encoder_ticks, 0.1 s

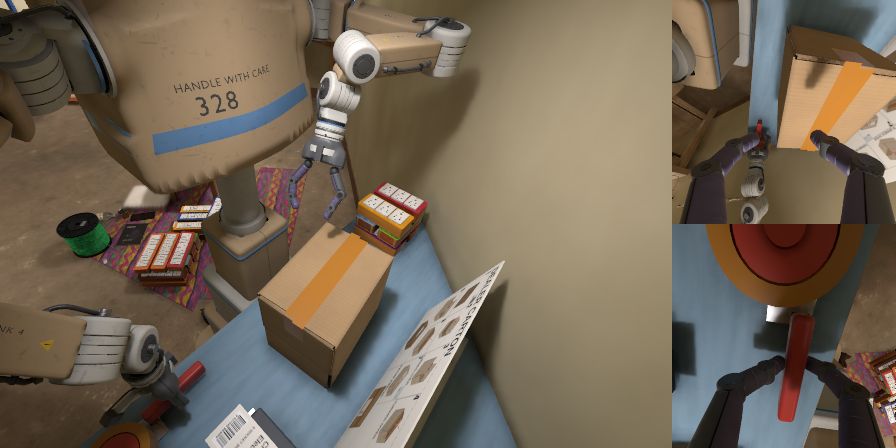R joints 63 54 -122 101 -37 -24 -59, 234 -377 37, 0 0 -100, -99 -14 0, 19, tips 0 -6 145, 0 29 147. L joints 87 16 -93 138 -68 -27 43, 245 18 304, 15 -48 -87, 96 29 0, 59, tips 0 39 146, 0 -37 147. Torso joints 721. Base. Camera 574 -347 741, -41 58 -70, 77 63 7
2761,2667,656,3193,1627,1770,1373,19,0,-6,145,0,29,147,3037,2231,989,3622,1273,1740,2540,59,0,39,146,0,-37,147,721,0,0,2048

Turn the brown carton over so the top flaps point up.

2773,2679,658,3215,1613,1766,1379,31,0,-23,145,0,39,146,3026,2268,999,3606,1289,1763,2471,70,0,44,146,0,-43,146,721,0,0,2048
